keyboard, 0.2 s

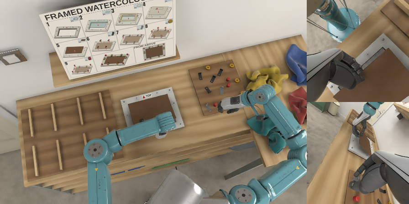R 324 1239 427, 0 100 0, -99 0 11, 7, tips 15 31 125, 15 62 125, 6 44 74. L 7 1278 387, -21 68 70, -17 -73 66, 0, tips 17 -43 122, 23 -56 124, 4 -57 124. Base. Camera 2159, 0 93 36, 100 0 0

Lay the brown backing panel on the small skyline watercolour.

L> d1 f15 s2 k4 l1 index 0 1 0 middle 0 1 -1
